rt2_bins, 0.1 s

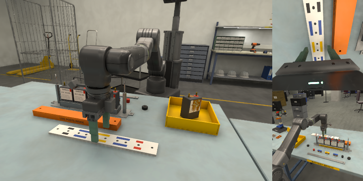R 774 226 33, 0 0 -100, -92 -40 0, 67. Base. Camera 1039 566 321, -75 -58 -33, -62 78 3

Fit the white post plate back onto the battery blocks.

0 128 128 124 128 128 128 99 128 128 128
